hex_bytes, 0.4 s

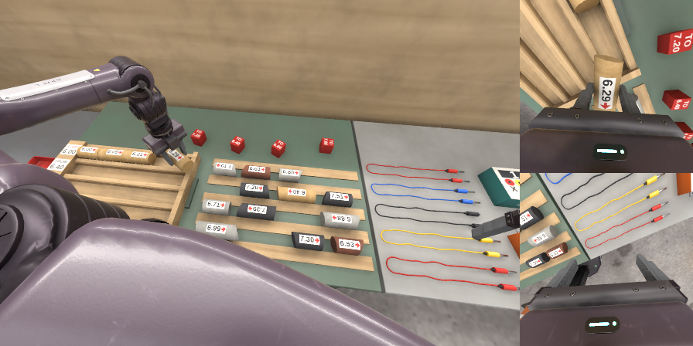R 486 396 88, 0 100 0, 90 0 -44, 110. L -282 541 416, 0 100 0, 64 0 77, 47. Base. Head 26 57. Camera 653, 0 84 54, 100 0 0

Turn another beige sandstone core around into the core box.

8007FC7FF800800800000B2078D80D8137F32A5BA8800800800800800
